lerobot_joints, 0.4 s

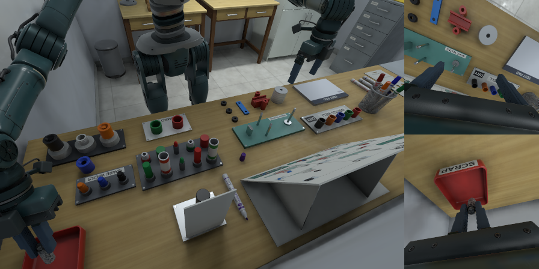R joints 33 44 -11 51 45 -60 -7, 562 -578 92, 45 -11 -88, 24 97 0, 17. L joints 54 47 -57 95 67 -97 39, 480 270 178, 0 0 -100, 0 100 0, 110. Torso joints 507. Base. Camera 785 -370 531, -53 38 -75, 54 84 4
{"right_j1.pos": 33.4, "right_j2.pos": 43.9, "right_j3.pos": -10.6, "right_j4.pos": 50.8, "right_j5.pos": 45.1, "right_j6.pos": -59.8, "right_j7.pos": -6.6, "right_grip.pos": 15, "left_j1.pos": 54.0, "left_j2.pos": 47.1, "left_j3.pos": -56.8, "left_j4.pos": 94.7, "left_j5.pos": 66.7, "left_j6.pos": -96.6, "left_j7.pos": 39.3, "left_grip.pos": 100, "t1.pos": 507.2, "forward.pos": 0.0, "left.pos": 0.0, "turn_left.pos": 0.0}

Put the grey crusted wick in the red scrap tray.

{"right_j1.pos": 36.6, "right_j2.pos": 40.2, "right_j3.pos": -11.5, "right_j4.pos": 39.7, "right_j5.pos": 45.1, "right_j6.pos": -53.2, "right_j7.pos": -12.3, "right_grip.pos": 10, "left_j1.pos": 54.0, "left_j2.pos": 47.1, "left_j3.pos": -56.8, "left_j4.pos": 94.8, "left_j5.pos": 66.7, "left_j6.pos": -96.6, "left_j7.pos": 39.3, "left_grip.pos": 100, "t1.pos": 507.2, "forward.pos": -0.1, "left.pos": -0.1, "turn_left.pos": 0.0}
